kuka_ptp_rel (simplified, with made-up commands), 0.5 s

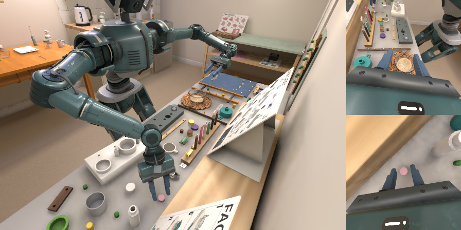R joints 96 57 -122 93 -115 55 -101, 540 -389 39, 36 -21 -91, -50 -87 1, 37. L joints 88 81 -99 93 -29 86 78, 367 309 196, -21 -85 -48, -97 26 -3, 54. Torso joints 362. Base. Camera 741 -650 605, -44 68 -59, 82 57 4

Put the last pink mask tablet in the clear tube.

R: PTP_REL {A1 -2.92, A2 -1.80, A3 -0.10, A4 -2.83, A5 -0.98, A6 -2.44, A7 0.86}
